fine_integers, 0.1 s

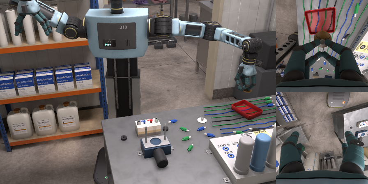R 362 -329 490, 0 0 -100, 0 100 0, 112, tips 19 -66 131, 19 66 131, -19 66 131, -19 -66 131. L 275 632 164, 0 -1 -100, 90 43 0, 8, tips 18 14 131, 19 -11 131, -19 -6 129, -19 6 129. Base. Camera 1599 171 908, -86 -4 -50, -3 100 -2
36243,-32907,49007,-4,-31400,-4,11170,1858,-6587,13115,1857,6572,13121,-1857,6571,13121,-1857,-6572,13120,27507,63227,16437,16657,26497,-152,845,1846,1355,13051,1857,-1110,13100,-1857,-561,12916,-1857,635,12875,0,0,0

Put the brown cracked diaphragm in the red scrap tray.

36278,-32888,48995,-2,-31411,2,11170,1858,-6583,13116,1857,6567,13122,-1857,6567,13122,-1857,-6567,13122,25365,67035,10932,15324,27404,68,0,1846,671,12791,1857,101,12591,-1857,95,12613,-1857,-88,12507,2,2,0
